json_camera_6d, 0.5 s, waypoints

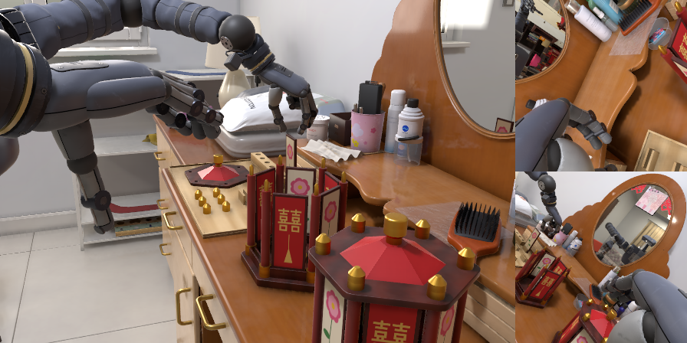R -95 -2 436, 30 69 66, 53 -69 49, 96, tips 15 -12 123, 21 106 124, 4 106 125, -13 107 122, -28 104 102. L 73 -96 1061, 9 86 49, -96 -5 26, 24, tips 15 -27 125, 23 -66 126, 7 -67 126, -10 -40 66, -21 -39 59. Base. Camera 462, 1 -95 -32
{"right": {"position": [-0.095, -0.002, 0.436], "rotation": [-0.791, -0.207, 0.576, 0.534, -0.692, 0.485], "gripper": 0.096, "thumb": [0.015, -0.012, 0.123], "index": [0.021, 0.106, 0.124], "middle": [0.004, 0.106, 0.125], "ring": [-0.013, 0.107, 0.122], "little": [-0.028, 0.104, 0.102]}, "left": {"position": [0.073, -0.096, 1.061], "rotation": [-0.247, 0.500, -0.830, -0.965, -0.049, 0.258], "gripper": 0.024, "thumb": [0.015, -0.027, 0.125], "index": [0.023, -0.066, 0.126], "middle": [0.007, -0.067, 0.126], "ring": [-0.010, -0.040, 0.066], "little": [-0.021, -0.039, 0.059]}, "base": [0.000, 0.000, 0.000]}

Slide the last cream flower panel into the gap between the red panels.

{"right": {"position": [-0.095, -0.002, 0.436], "rotation": [-0.791, -0.207, 0.576, 0.534, -0.692, 0.485], "gripper": 0.096, "thumb": [0.015, -0.012, 0.123], "index": [0.021, 0.106, 0.124], "middle": [0.004, 0.106, 0.125], "ring": [-0.013, 0.107, 0.122], "little": [-0.028, 0.104, 0.102]}, "left": {"position": [0.080, -0.113, 1.158], "rotation": [0.245, 0.482, -0.841, -0.968, 0.079, -0.237], "gripper": 0.025, "thumb": [0.015, -0.027, 0.125], "index": [0.023, -0.066, 0.126], "middle": [0.007, -0.067, 0.126], "ring": [-0.010, -0.040, 0.066], "little": [-0.021, -0.039, 0.060]}, "base": [0.000, 0.000, 0.000]}
